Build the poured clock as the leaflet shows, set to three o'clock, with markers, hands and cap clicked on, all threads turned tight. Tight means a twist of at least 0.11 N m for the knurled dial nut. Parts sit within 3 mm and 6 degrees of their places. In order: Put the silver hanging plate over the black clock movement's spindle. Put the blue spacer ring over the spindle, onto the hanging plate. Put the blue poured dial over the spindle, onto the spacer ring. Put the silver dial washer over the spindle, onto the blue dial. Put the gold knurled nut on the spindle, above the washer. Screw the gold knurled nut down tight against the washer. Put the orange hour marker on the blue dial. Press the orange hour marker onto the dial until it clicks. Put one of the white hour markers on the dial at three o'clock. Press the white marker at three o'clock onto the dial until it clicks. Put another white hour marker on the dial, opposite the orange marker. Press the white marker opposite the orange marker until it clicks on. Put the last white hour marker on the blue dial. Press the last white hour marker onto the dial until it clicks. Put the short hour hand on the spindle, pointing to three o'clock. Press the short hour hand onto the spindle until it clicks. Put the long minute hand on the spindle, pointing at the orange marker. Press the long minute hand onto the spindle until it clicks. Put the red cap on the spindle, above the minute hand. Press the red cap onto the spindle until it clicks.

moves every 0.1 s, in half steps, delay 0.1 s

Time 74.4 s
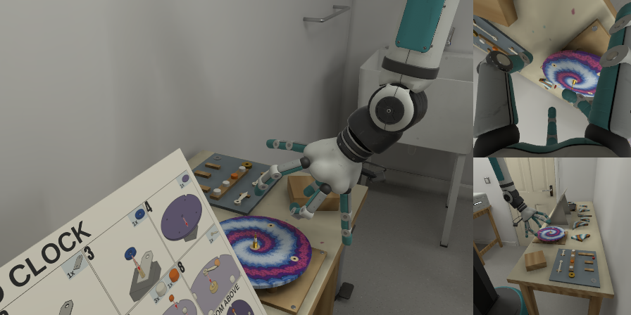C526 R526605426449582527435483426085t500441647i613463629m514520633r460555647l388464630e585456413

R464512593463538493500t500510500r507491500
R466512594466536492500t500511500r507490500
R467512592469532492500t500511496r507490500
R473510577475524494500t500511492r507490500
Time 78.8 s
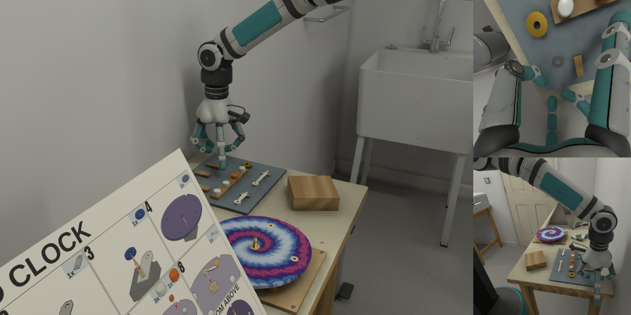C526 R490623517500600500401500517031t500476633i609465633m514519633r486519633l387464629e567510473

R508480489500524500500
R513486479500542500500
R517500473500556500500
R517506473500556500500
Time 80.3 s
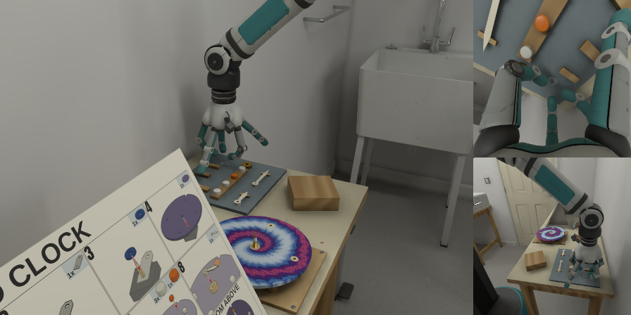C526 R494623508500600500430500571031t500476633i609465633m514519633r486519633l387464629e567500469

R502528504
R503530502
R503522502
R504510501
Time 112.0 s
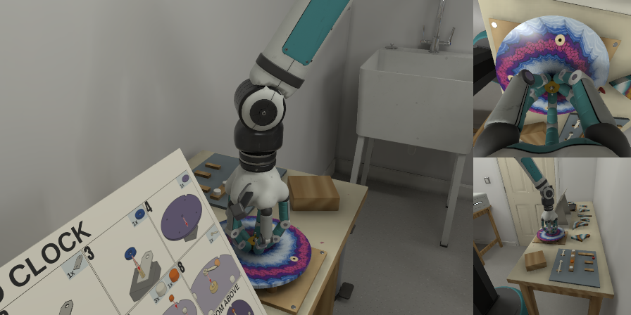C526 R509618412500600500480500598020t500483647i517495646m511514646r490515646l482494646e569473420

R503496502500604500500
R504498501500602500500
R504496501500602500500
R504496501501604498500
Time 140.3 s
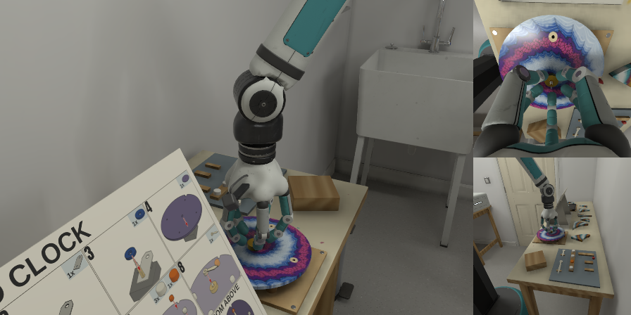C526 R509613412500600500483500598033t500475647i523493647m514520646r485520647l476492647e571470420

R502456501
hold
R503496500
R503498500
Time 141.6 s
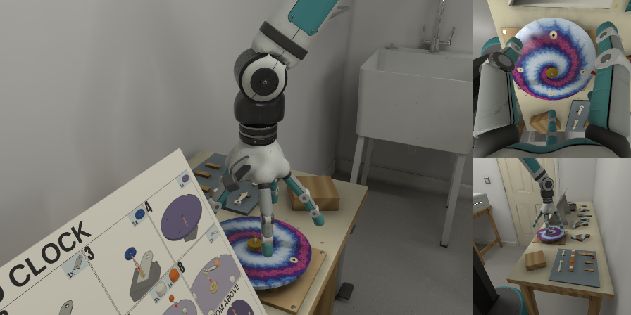C526 R509607412500600500483500598155t500415648i600467639m550569648r450569648l396467637e574465420

Rt500499500l494498495
Rt500501500i507498494m500499500l496498496
R502498504t500507500m497496500r502498499
R502500511500496500500t500511500m495494500r504495500l498499498
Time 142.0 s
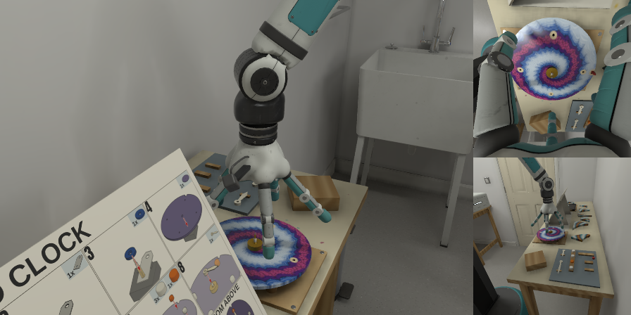C526 R509607412500600500483500598158t500410647i611464630m553572646r448572647l389464631e574465420

R500500517500492500500t500511500m494492500r505492500
R500500520500490500500t500509500m494492500r506492500
R501502523500488500500t500507500m494492500r506491500
R500504527500486500500t500505500m494491500r506491500
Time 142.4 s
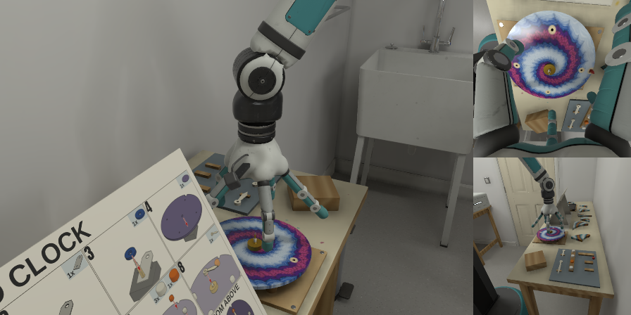C526 R509607415500600500478500597141t500423647i612464629m546563647r453564647l389464631e574466422

R499504529500484500500t500505500m493491500r506491500
R498504533500482500500t500505500m493491500r506491500
R500504537500480500500t500506500m493491500r506491500
R499504539499478502500t500507500m493490500r507491500
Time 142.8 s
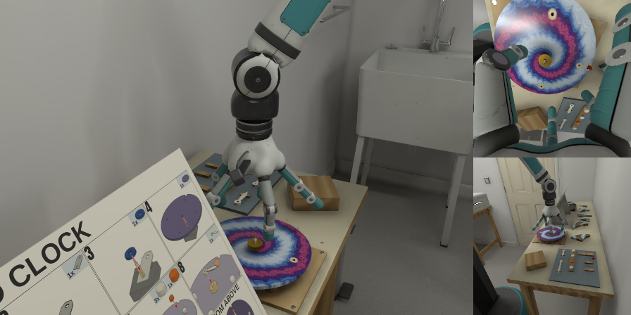C526 R508608421501600500466500594119t500430647i612464629m538553647r461554647l389464631e573467425

R498504540500478503500t500508500m493490500r507491500
R498504543502478501500t500508500m493490500r507491500
R498504543500478500500t500508499m493490499r507491499
R498504540500478500500t500508499m493490495r507491497
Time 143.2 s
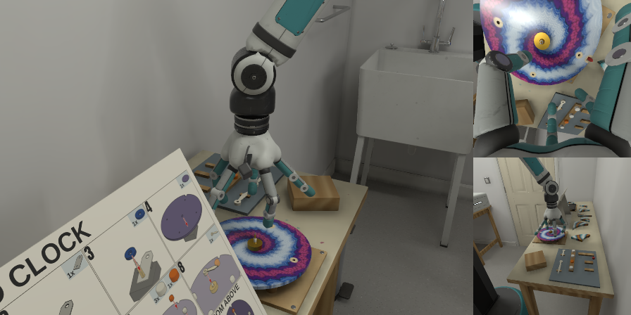C526 R507610430500600500451500587095t500439647i612464629m530542647r469543647l389464631e572468430

R498506540500478500500t500509500m493490491r507490493
R499506542500478500500t500510500m494491489r506491491
R498506543500478500500t500511499m494492490r506491489
R496504542502478501500t500511495m494492494r506492492
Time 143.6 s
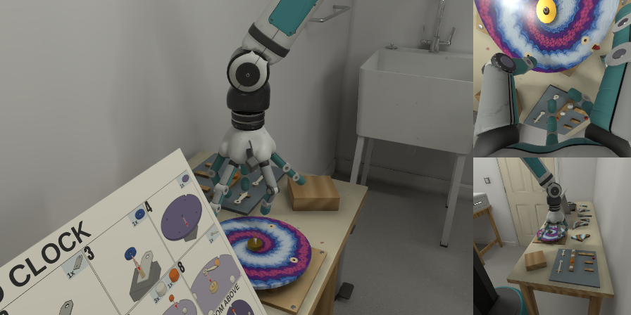C526 R506612439500600500436500577067t500450647i612464629m521529638r477531641l389464631e571470435

R496504542502478501500t500511491m494492497r506492495
R499504542500478500500t500511488m494491499r507491498
R499506542500478500500t500510491m497496500r505494499
R499506542500478500500t500510495m497496500r503496500
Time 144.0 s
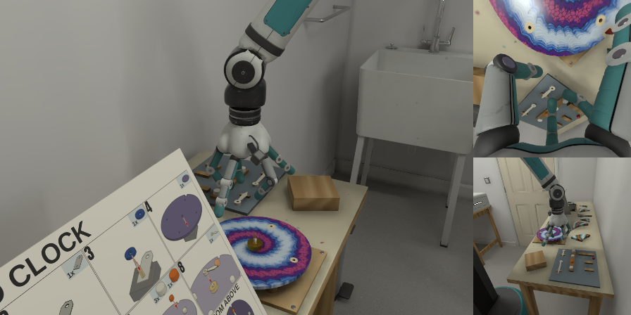C526 R505613449500600500424500565042t500464638i612464629m514520633r484521633l389464631e570472439

R496504542500478500500t500508498r503496500
R496504542500478500500t500507499m498498500r502497500
R499506542502478501500t500505500
R498504540502478501500t500506500
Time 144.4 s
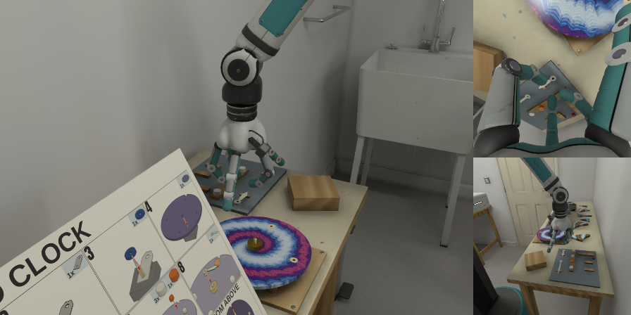C526 R504615458501600500414501551027t500475633i612464629m512516633r488516633l389464631e569474444

R496504542500478500500t500502499i499500501m499498499r501498499l499500499
R498506543500478500500t500506496i498501502m496494496r504494496l501501501
R499506542500480500500t500501500i501500500m500499500r500499500l498500498
R499504539500480500500t500504499i498500502m499498499r501498499l499500499
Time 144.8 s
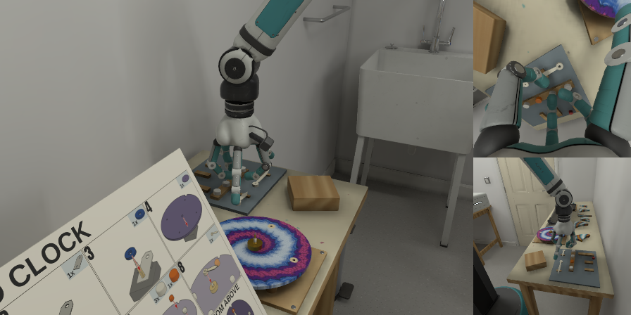C526 R503616467500600500407500536020t500480631i612464630m510514632r490514632l390464631e569477449

R497504538500480500500t500499502i501499499m502503502r498503502l496499496
R498504536502480501500
R500504534502482501500
R499504532500484500500
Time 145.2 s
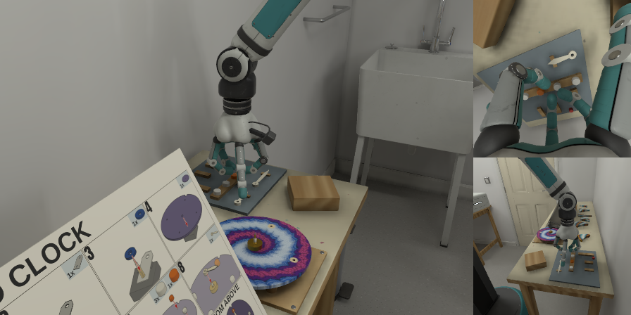C526 R502618475500600500402500521020t500482632i612463630m510514632r490514632l390465632e568480453

R499504529500486500500l498499497
R500504527500486500500
R501504523499486502500
R500504520499490502500l498499498
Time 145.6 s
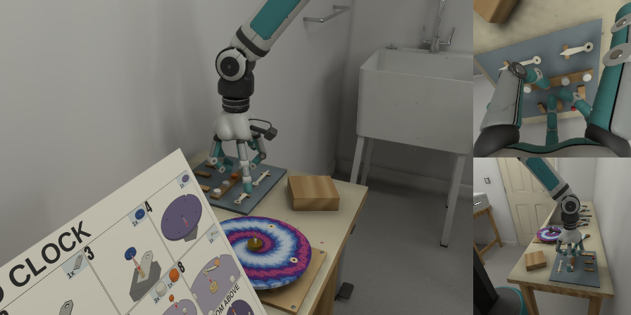C526 R501619482500600500400500509021t500481632i613463629m511515632r489515632l391465633e568483457

R500506517502492501500l498499498
R501508513502492501500l495498496
R501508508l497499498
R504508505l496499496
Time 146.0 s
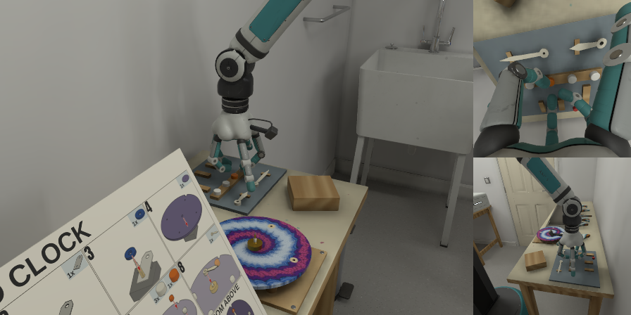C526 R501621485500600500400500502021t500481632i613463629m511515632r489515632l391465633e568485459

R503506502500500500500
Rl498499498
Rl496499496
Rl496499496
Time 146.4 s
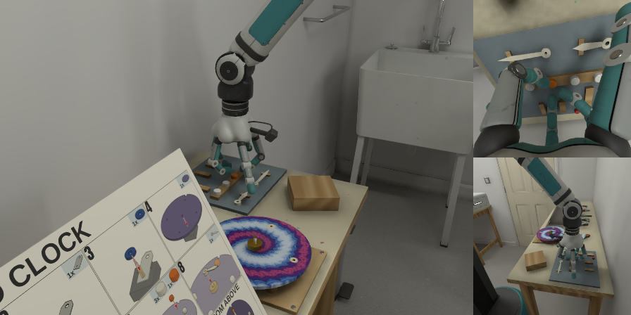C526 R501623486500600500400500501021t500481632i613463629m511515632r489515632l390464632e567486459

Rl498499498
Rl498499498
hold
Rl499500499
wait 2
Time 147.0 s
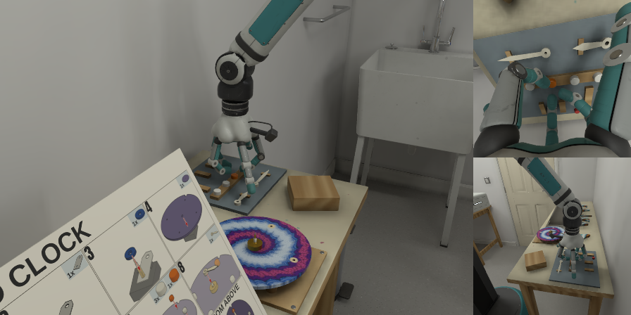C526 R501622486500600500400500501021t500481632i613463629m511515632r489515632l387463629e567486459

R502510501
R500522503l498499498
R502524501
R504518501
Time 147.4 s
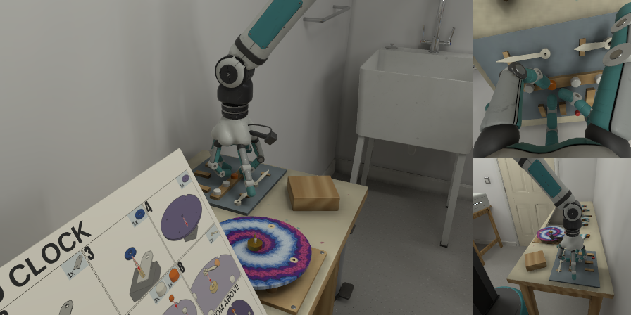C526 R501625486500600500400500501021t500481632i613463629m511515632r489515632l389464631e566488460

Rl499500499
hold
hold
hold
hold
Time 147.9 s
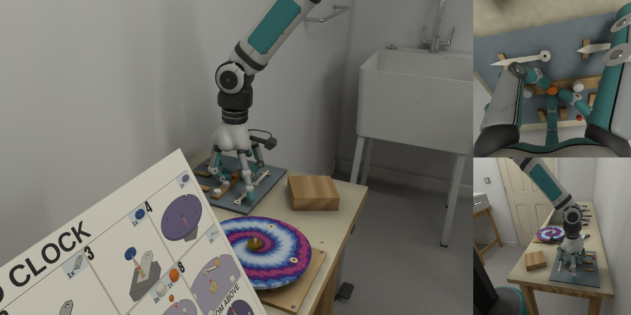C526 R501627486500600500400500501021t500481632i613463629m511515632r489515632l389464631e566490460

R503500500
Rl498499498
hold
Rm501501501
hold
Rt500500501
Rt500503501m499498501r502498501
Rt500504500m498496500r503496500
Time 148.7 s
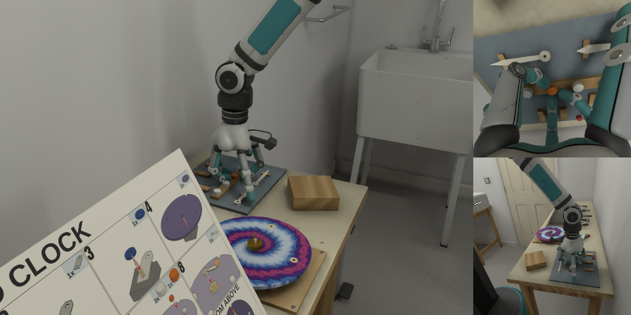C526 R501627486500600500400500501021t500481632i613463629m511515632r489515632l387463629e566490460

Rt500505500
Rt500505500m497496500r500499499
Rt500499500m497497500r500500499
Rt500500499i499501501m500500499r502497498l501501501
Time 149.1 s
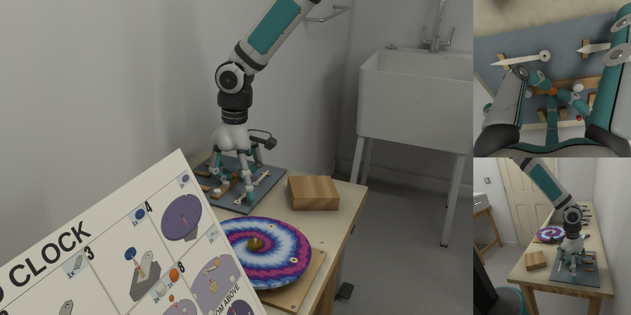C526 R501627486500600500400500501014t500486633i613463629m509512633r490514634l387463629e566490460

Ri496502503m500500499l503501502
Ri495502504l503501503
Rr501498499l504501504
Rl505501504
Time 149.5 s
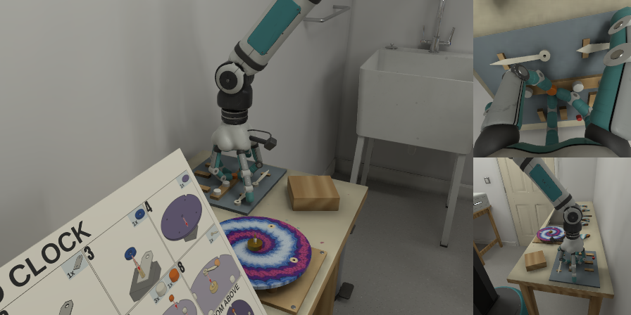C526 R501627486500600500400500501015t500485632i609465632m509512632r491513633l389464631e566490460

Ri499500502l502501502
hold
R503494500i498501502l501500501
R503490500i498500501l500500499
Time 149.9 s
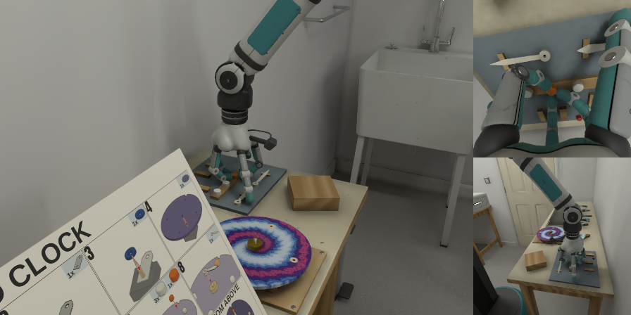C526 R501627486500600500400500501015t500485632i608465634m509512632r490514633l391465633e566490460

R503486500i499500500r501497498
R502484501i499500500r501498499
R502482501r501499499
R502478494500496500500
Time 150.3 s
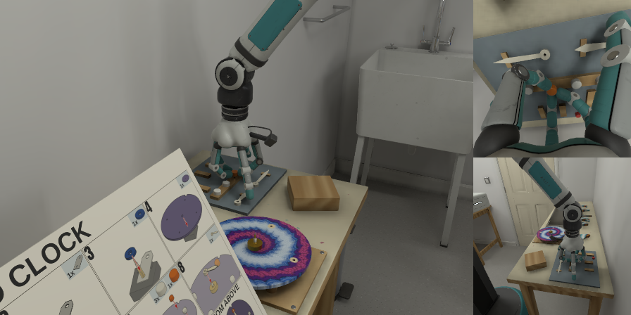C526 R501625486500600500400500501014t500485632i605465635m509512632r491512633l395466636e566489460

R501472481500492500500
R497472460500484500500
R494478434500472500500
R491484411500462500500
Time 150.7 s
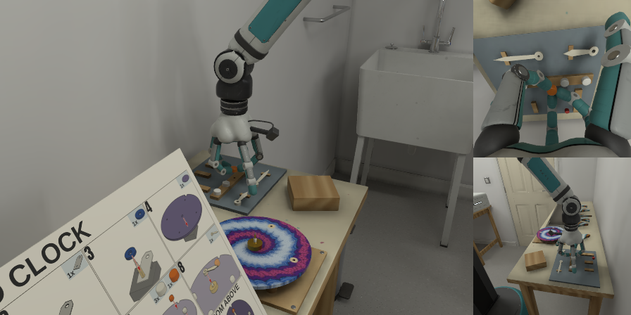C526 R500620480500600500400500492014t500485632i605466635m509512632r491512633l396466637e567484457

R492486400500458500500
R491484397498458499500
R491484397498458499500m501499500
R490486396500456500500
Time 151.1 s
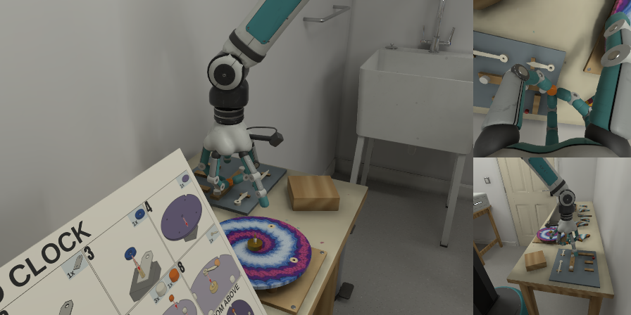C526 R497617457500600500408501461014t500485632i605466635m509512632r491513633l396466637e566480445

R491486394499456502500
R493486398497458500500
R493488405498460499500
R493494415500466500500
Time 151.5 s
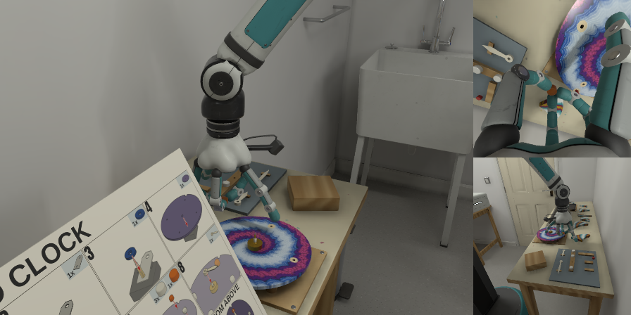C526 R495614434500600500426500433014t500485632i605466635m510512632r491513633l396466637e566478433

R493504428499472502500
R497514450499480502500
R501524476500488500500
R500522493
